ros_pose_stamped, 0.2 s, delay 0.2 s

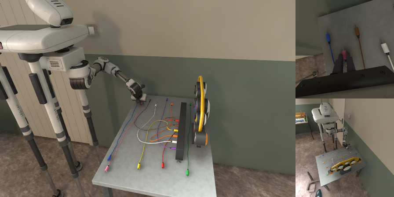R 520 313 765, 2 50 -87, 100 -3 0, 11. Base. Camera 859 -855 1517, -20 84 -50, 98 22 -3
pose: {position: {x: 0.5205, y: 0.3133, z: 0.7654}, orientation: {x: -0.694, y: -0.672, z: -0.187, w: 0.178}}
gripper: {position: 0.0109}
base: {forward: 0.0000, left: 0.0000, turn_left: 0.000}

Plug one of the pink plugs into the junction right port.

pose: {position: {x: 0.5219, y: 0.3119, z: 0.7764}, orientation: {x: -0.696, y: -0.669, z: -0.188, w: 0.179}}
gripper: {position: 0.0000}
